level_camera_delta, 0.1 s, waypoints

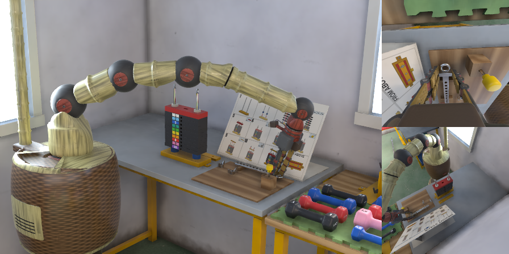R 321 803 1974, -25 94 22, -66 0 -75, 35. Base. Camera 1562, 0 30 95, 100 -1 0

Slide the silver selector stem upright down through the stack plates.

R491445509500501500498 B500500500
